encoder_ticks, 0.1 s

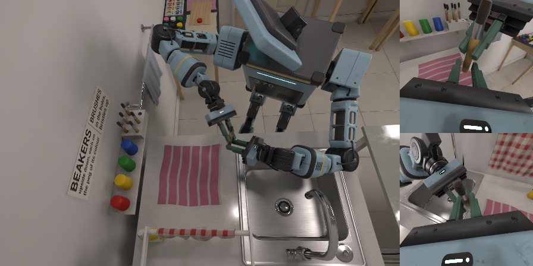R joints -29 131 63 128 62 -24 44, 489 -65 1174, 57 69 -45, 82 -55 18, 15. L joints 84 23 -48 99 101 -56 -46, 498 -58 1133, 0 -96 -30, -97 7 -23, 25. Torso joints 445. Base. Camera 837 79 1975, -35 -29 -89, -46 88 -11
1715,3538,2762,3507,2757,1774,2553,15,3000,2307,1499,3177,3192,1409,1530,25,445,0,0,2048

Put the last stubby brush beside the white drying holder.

1715,3538,2762,3507,2757,1774,2552,13,3000,2307,1499,3177,3192,1409,1530,38,445,0,0,2048
